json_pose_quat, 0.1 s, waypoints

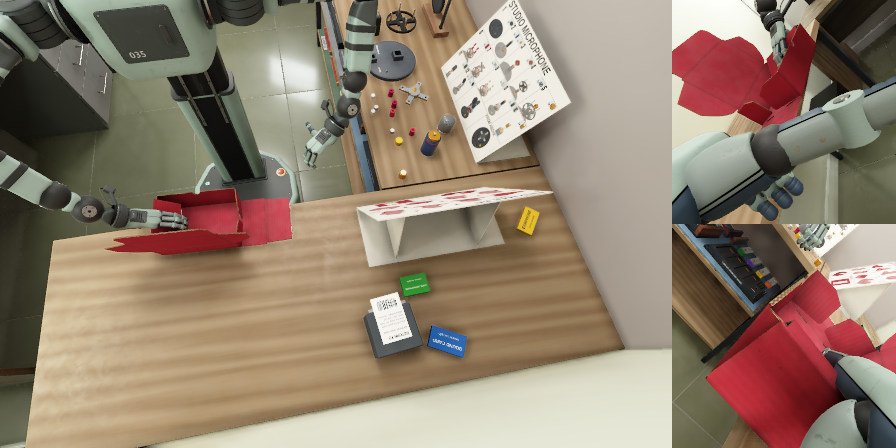R 383 -144 812, 2 11 -99, 10 99 11, 81, tips 13 -31 89, 18 110 90, 4 110 91, -10 111 88. L 254 327 843, 15 -22 -96, -53 80 -26, 47, tips 98 7 43, 18 -52 105, 4 -53 105, -11 -53 102. Base. Camera 830 279 1754, -36 8 -93, 19 98 2
{"right": {"position": [0.383, -0.144, 0.812], "rotation": [0.008, 0.049, 0.997, 0.055], "gripper": 0.081, "thumb": [0.013, -0.031, 0.089], "index": [0.018, 0.110, 0.090], "middle": [0.004, 0.110, 0.091], "ring": [-0.010, 0.111, 0.088]}, "left": {"position": [0.254, 0.327, 0.843], "rotation": [0.042, -0.286, 0.949, -0.127], "gripper": 0.047, "thumb": [0.098, 0.007, 0.043], "index": [0.018, -0.052, 0.105], "middle": [0.004, -0.053, 0.105], "ring": [-0.011, -0.053, 0.102]}, "base": [0.000, 0.000, 0.000]}

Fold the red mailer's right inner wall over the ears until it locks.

{"right": {"position": [0.381, -0.147, 0.800], "rotation": [0.000, 0.049, 0.998, 0.048], "index": [0.018, 0.109, 0.090], "middle": [0.004, 0.111, 0.091], "ring": [-0.011, 0.110, 0.088]}, "left": {"position": [0.256, 0.326, 0.843], "rotation": [0.041, -0.286, 0.949, -0.126], "gripper": 0.048, "thumb": [0.098, 0.008, 0.043], "index": [0.017, -0.052, 0.105]}}
